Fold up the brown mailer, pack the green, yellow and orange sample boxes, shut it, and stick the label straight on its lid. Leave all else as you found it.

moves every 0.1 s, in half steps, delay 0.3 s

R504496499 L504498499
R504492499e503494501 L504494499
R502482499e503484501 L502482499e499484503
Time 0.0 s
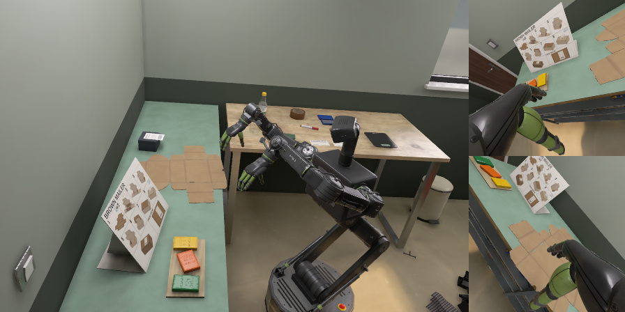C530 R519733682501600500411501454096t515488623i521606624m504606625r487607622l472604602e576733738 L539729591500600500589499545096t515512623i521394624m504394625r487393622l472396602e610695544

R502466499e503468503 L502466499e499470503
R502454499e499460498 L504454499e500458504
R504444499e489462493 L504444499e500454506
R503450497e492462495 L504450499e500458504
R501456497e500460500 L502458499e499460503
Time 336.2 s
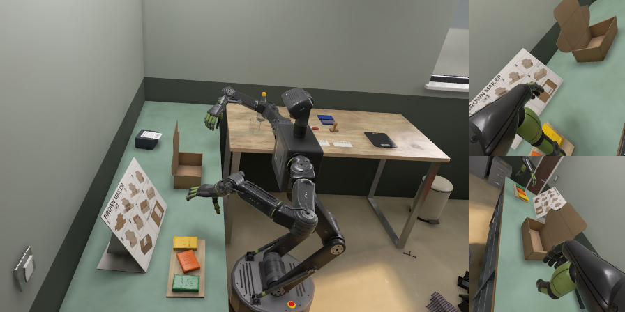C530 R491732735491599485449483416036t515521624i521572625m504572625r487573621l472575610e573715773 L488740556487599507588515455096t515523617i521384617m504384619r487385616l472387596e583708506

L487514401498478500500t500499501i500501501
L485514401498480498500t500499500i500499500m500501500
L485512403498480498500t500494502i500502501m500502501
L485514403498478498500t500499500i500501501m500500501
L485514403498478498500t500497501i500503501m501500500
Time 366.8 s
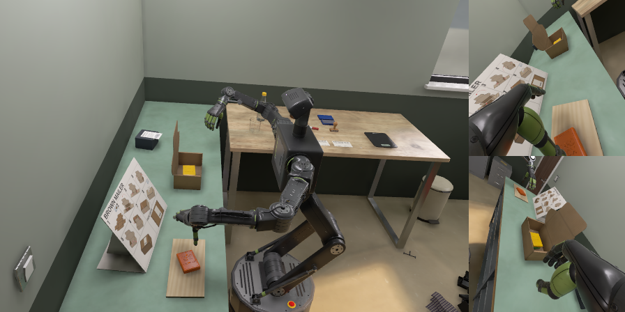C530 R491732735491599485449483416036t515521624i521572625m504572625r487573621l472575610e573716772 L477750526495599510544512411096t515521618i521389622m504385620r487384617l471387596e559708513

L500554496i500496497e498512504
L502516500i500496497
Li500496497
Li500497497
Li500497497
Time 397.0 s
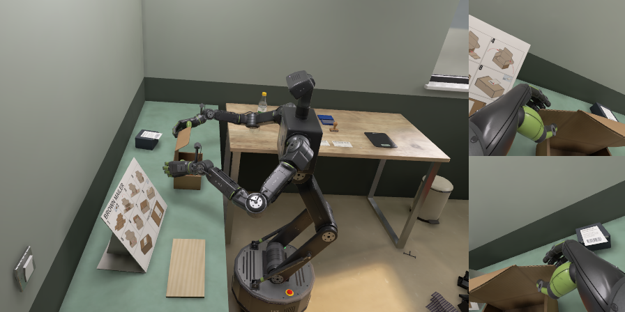C530 R443738714476547415404500527033t515523624i521571625m504570625r487571621l472573610e549732770 L445737634469547583594500535032t515477624i521430626m504430625r487429622l473427609e544733559

Rt500503500i500496500m500495500r500496500l500495500 Lt500496500i500506500m500504500r500505500l500505500
Rt499503500i500496500m500495500r500496500l500494500 Lt500496500i500506500m500505500r500505500l500505500
Rt499503500i500496500m500495500r500496500l500494500 Lt500496500i500506500r500505500l500505500
Rt500504500i500496500m500495500r500496500l500494500 Lt500496500i500506500m500505500r500505500l500505500
Rt500504500i500495500m500495500r500496500l500494500 Lt499496500i500507499m500505500r500505500l500505500
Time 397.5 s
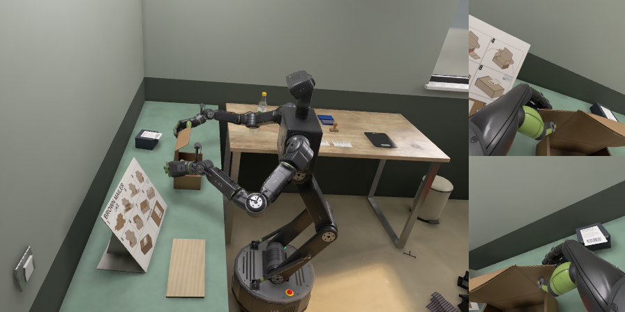C530 R443738714476547415404500527021t516527624i521565625m504563625r487565621l472567610e549732770 L446737634469547583594500535019t515472624i521439626m504436625r487437622l473434609e544733559

Rt500504500i500495500m500495500r500496500l500494500 Lt499496500i500506499m500505500r500505500l500505500
Rt500504500i500495500m500495500r500496500l500494500 Lt500495500m500505500r500505500l500505500
Rt500504500i500495500m500495500r500496500l501495499 Lt500495500i500502500m500505500r500506500l500505500
Rt500504500i500495500r500496500 Lt501500500m500505500r500500499l500504500
Rt500504500i500495500m500499499r500496500 Lt501493498i500502499m500501499r500503499l500506500
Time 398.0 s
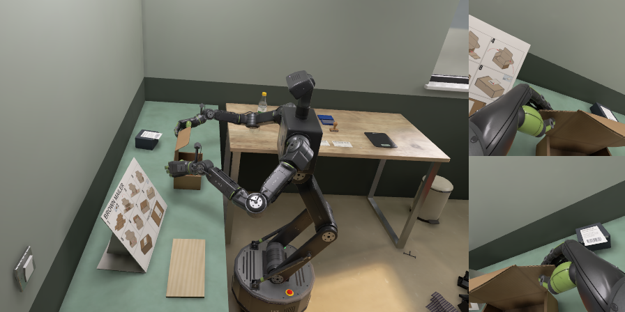C530 R443738714476547415404500528009t515533624i521558625m504555626r487559621l472557610e549732770 L445737634469547583594500535005t515466624i521448625m504444625r487444622l473442609e544733559

Rt500505499i500497499m500498499r500492500l500496500 Lt502481493i499508497m500502498r501504498
Rt502517493i499493496m500494497r501498499 Lt503470486i499514493m500505496l500503500
Rt503528487i499488493m500491495r501496498 Lt504469485i499515492m500507496r501505498
Rt504530485i499487493m501491495r501495498l501499500 Li498517492m500508496l501502500
R502496500500502500500i499486494m501490495r501496498l502499500 L504496498500498500500t503471486l502502500
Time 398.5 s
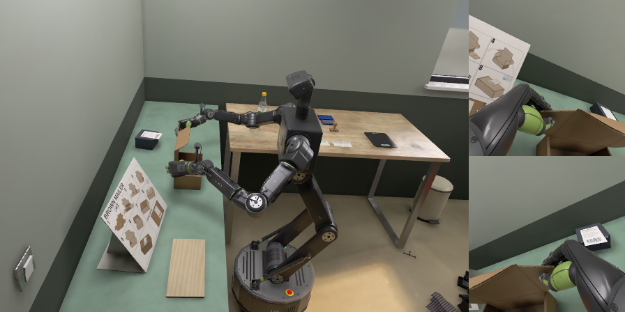C530 R443738714476547415404500527001t515536625i521551625m504552626r487553622l471552609e550732770 L446737634469547583594500535000t515463624i521450625m504447625r487446622l472449610e544733559

R504496500500506500500 L504498498500494500500i499518492
R504496500500510500500t503528487r501495498 L504498500500492500500i499518491l503501499
R504498500500510500500r500496498l501499500 L504498502500490500500
R506498500500512500500 L506498502500488500500
R506498500500516500500e506504502 L506498502500486500500
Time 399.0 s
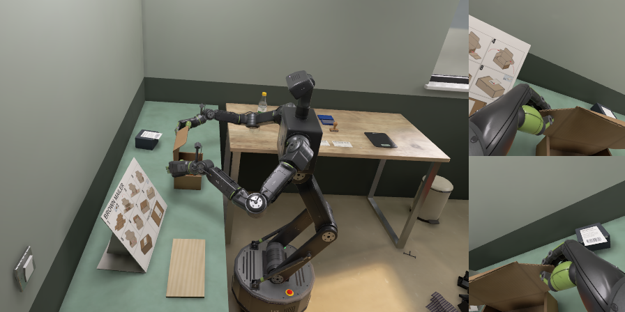C530 R443738714474547416404500529000t516539623i524551624m504551625r488553621l472550609e550732771 L446737634468547582593500536000t515461624i520450625m503448624r487447622l471450610e545734559

R508496498498518500500 L506498502502482500500
R508496498498518500500 L508498502502480500500
R508498498500518500500 L508498502500480500500
R508498498500518500500 L508498502500482500500
R510498498500518500500l502499499 L508498500500482500500
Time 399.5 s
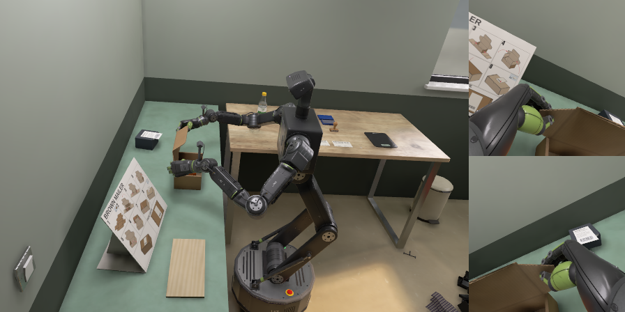C530 R443738714463547420409500542000t516538624i524550624m504551625r487553621l472550610e553734771 L446737634457547577587500549000t515462624i522450625m503448624r487447622l472450609e546740564

R512498498500522500500e505522482 L510498502500478500500t503471486m501506497l504501499
R514498496498526498500 L514500504502474500500
R518498495498528500500 L516500503502472500500
R518498495500528500500 L518500505500472500500
R520498493500528500500 L520500507500472500500
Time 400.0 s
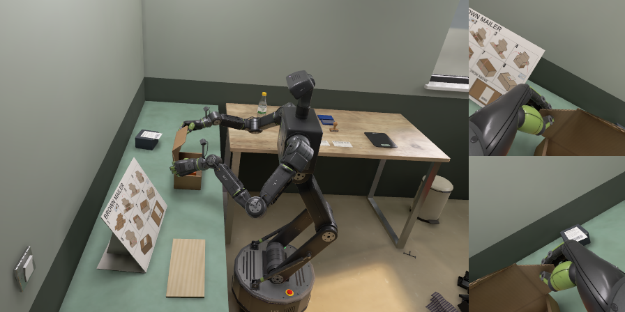C530 R445738713449547428419500558000t516538624i524550624m504551625r487554621l472550609e555741766 L448737635443547568577501564000t515462624i522450625m503448624r487446622l472450609e546746572

R520500491500526500500 L520500509500474500500e493518540
R522500487500524500500 L520500511500476500500e493514538
R522500485500520498500 L520500513502478498500e493512540
R521498481498518498500t503529486i495487493r501493497l502500500 L521500517502482498500
R521498477498516500500 L521500521502484500500
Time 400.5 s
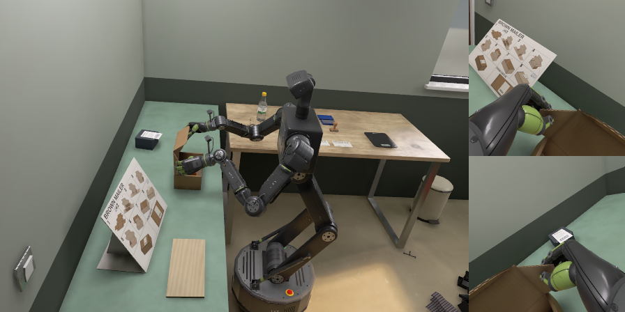C530 R449738712433547443435500576000t516538624i524549624m504552626r487555622l472549609e556750757 L452737636428547552559501581000t515462624i522451625m503448625r487446622l473449609e546752582

R521498473500512500500 L519500525500486500500
R519498467500510500500i492485492l502500500e491510472 L517498529500490500500t502472487i497519491
R515498465500512500500 L511498532500488500500
R511496464500518500500i493483491r501498499l500500499 L509498534500482500500i497521489m501507497l501500501
R509498466500520500500i496484492l499500500 L507498532502480500500i498521489m501506497r500501500l498498500
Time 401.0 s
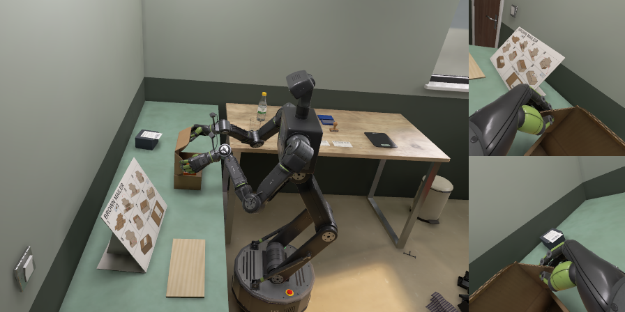C530 R454738709425547454448500586000t516538624i527549624m504551625r488552621l473549609e555754749 L457738640421547539545501589000t516461624i522449625m503448624r488447621l473451608e545755593

R505498470500516500500 L503500530500484500500t502473487m501505498r500501500
R509502476500510500500i498485493r500501501l499501500 L509502524500490500500m501504498r500501500l498500500
R519510483500502502500 L519510517500498502500i498520490l499499500
R528516487498498504500 L526516511502504504500
R528520491498496504500 L528520509502504506500m500503498r500501500l500501500e520512485
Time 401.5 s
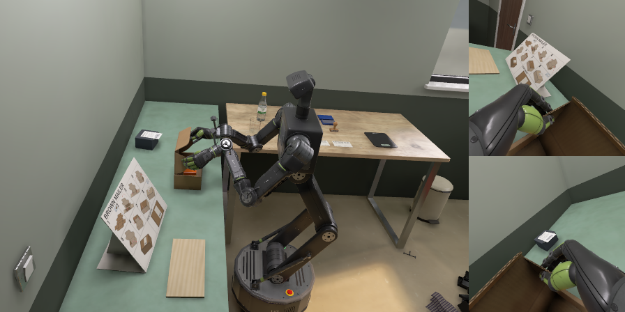C530 R456738703418547468464500593000t516538624i522552625m504550625r489549619l473549609e552757737 L458738646415547525529501596000t516462624i521448626m504450624r488450620l473450608e543755605

R526524491496494506500t503527487i501485493r500499500 L524522509502504506500t501473487l501500500
R526528493496494506500 L524526509502506506500
R524530491496496506500 L522528509502506506500
R522532491496496506500e530510513 L520530509502504506500m500504498r500502499
R520532493496496504500 L518532509502504506500
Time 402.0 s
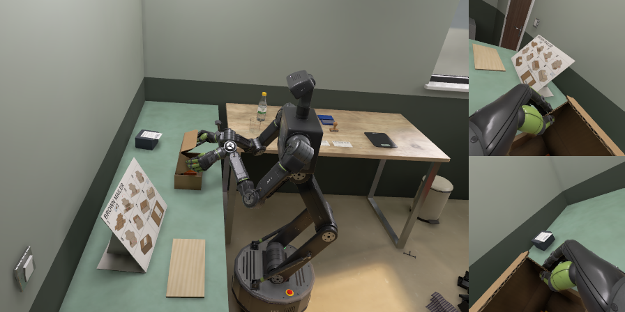C530 R462741702415542469466500594000t516539623i519553625m504551625r489550620l472550608e559760739 L464741647412542524527500596000t516461624i522448626m505449624r488451620l472450609e547758603

R518534493498496504500 L516534509500506506500
R514530492498496502500 L510528508500506502500
L504516508
L500506508500504498500
R500506494500494498500 L498504508
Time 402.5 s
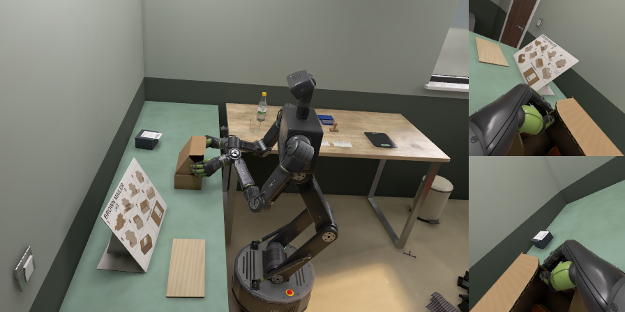C530 R467749702412534468466499594000t516539623i520553625m504552626r489550621l472550608e569764741 L470748647409533525527501596000t516461624i522448626m504449624r488452620l473450608e555762599

Lt501473487i497522489r501502499l499499500
hold
Rt501527487i500484492m501489493r500498499
Re492494508 L498504506
R500504492e479482527
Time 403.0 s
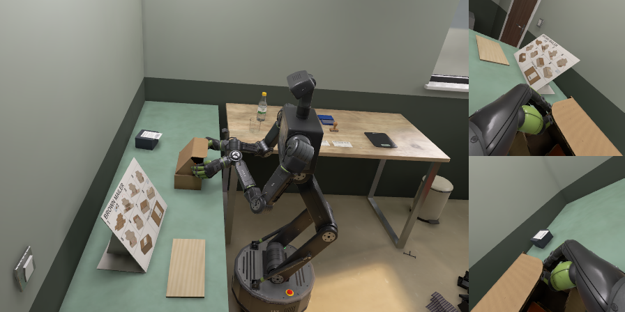C530 R468749702411533467465500594000t516539623i520553625m504552626r489550621l473550608e569764742 L470749647409533525527501596000t516461624i522448626m504449624r488452620l473449608e555763600

Re467470541
Re466466545
Re467466539
hold
hold
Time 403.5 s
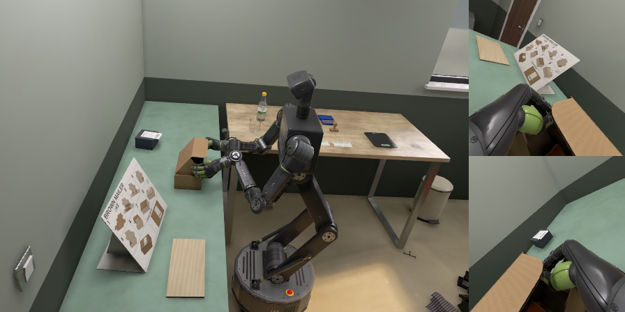C530 R468750702411533468466500594000t516539623i520553624m506553626r488549620l473550608e564759749 L470749647409533525527501596000t516461624i522448626m504449624r488452620l472449608e555763599

Lt500475489i498521490m500503499
L498506506500506498500t500487496i499511496m500501500r500501500
L498508506500508498500t500501500i501500500m500499500r500499500
L498508504500508496500t500502500i501498500m500498500r500497500l500497500
L500506502t499504500i500493501m500496500r500495500
L510500500t499511500i499487499m500488500r500485501l498482501
